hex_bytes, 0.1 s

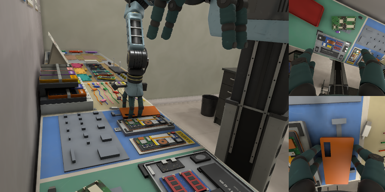R -29 336 786, -4 99 10, -34 -11 93, 77, tips 19 -46 131, 19 48 131, -19 47 131, -19 -47 131. L 73 6 321, 0 100 0, -70 0 71, 112, tips 19 66 131, 19 -66 131, -19 -66 131, -19 66 131. Base. Camera 356, 2 32 95, 100 -7 0

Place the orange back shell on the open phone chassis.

7FE7EE7FF80080080055C8007EC80D80080080080080D800800800800800800800800800800000800800800800800800800800800800800800800800800
